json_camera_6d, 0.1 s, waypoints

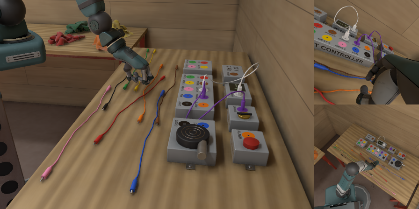R -60 -69 983, 7 82 57, 86 24 -46, 7, tips 18 31 107, 18 62 108, 6 43 74. Base. Camera 481, 0 -89 -46
{"arm": {"position": [-0.060, -0.069, 0.983], "rotation": [0.511, -0.524, 0.681, 0.856, 0.243, -0.456], "gripper": 0.007, "thumb": [0.018, 0.031, 0.107], "index": [0.018, 0.062, 0.108], "middle": [0.006, 0.043, 0.074]}, "base": [0.000, 0.000, 0.000]}

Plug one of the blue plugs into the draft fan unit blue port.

{"arm": {"position": [-0.023, -0.074, 1.060], "rotation": [0.454, -0.546, 0.704, 0.888, 0.212, -0.407], "gripper": 0.008, "thumb": [0.018, 0.030, 0.107], "index": [0.017, 0.063, 0.108], "middle": [0.006, 0.043, 0.074]}, "base": [0.000, 0.000, 0.000]}
